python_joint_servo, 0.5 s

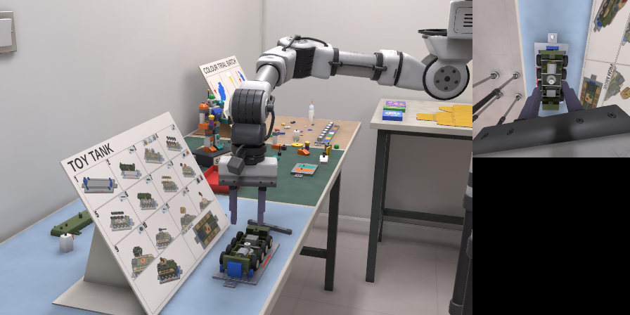R joints -12 97 -100 86 -82 80 -10, 577 468 98, 0 1 -100, 96 28 1, 41. Torso joints 657. Base. Camera 254 1427 520, 33 -90 -28, -94 -34 1
arm.servo_j([-0.212, 1.697, -1.750, 1.498, -1.435, 1.395, -0.171])
arm.gripper.move(0.041)
torso.move(0.657)
base.move(0.000, 0.000, 0.000)

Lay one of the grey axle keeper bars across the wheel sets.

arm.servo_j([0.105, 1.716, -1.728, 1.851, -1.476, 1.379, -0.820])
arm.gripper.move(0.030)
